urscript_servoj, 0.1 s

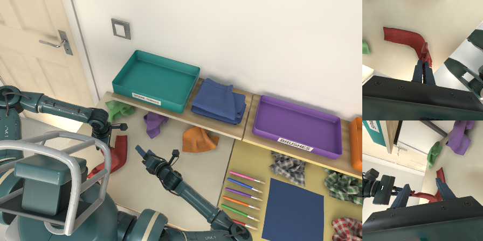R joints 44 56 -68 131 -153 21 -91, 418 -33 196, 52 81 -26, 37 -49 -78, 66. L joints 110 37 -110 119 101 -76 8, 377 121 186, -1 0 -100, -93 -36 1, 4. Torso joints 325. Base. Camera -83 -305 1167, 59 14 -80, 33 -94 7
servoj([0.7685, 0.9803, -1.1907, 2.2779, -2.6676, 0.3608, -1.5918]) # right
rq_move(102) # right
servoj([1.9176, 0.6519, -1.9132, 2.0691, 1.7640, -1.3320, 0.1427]) # left
rq_move(245) # left
set_torso([0.325])
set_base([0.000, 0.000, 0.0000])

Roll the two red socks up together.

servoj([1.8705, 0.6375, -1.9336, 2.0154, 1.7212, -1.3067, 0.1125]) # left
rq_move(251) # left
